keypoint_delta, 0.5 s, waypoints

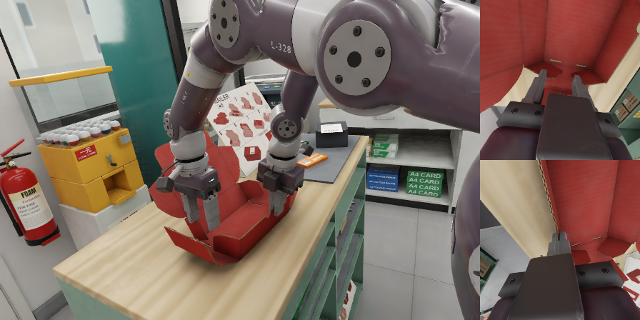R 37 377 608, -16 98 14, -76 -21 62, 3. L -131 350 555, -1 100 0, 79 1 -61, 52. Base. Camera 432, -5 37 93, 99 14 0

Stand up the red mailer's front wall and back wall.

R498503502496499502503501497 L503502493526490467507508499 B500500500
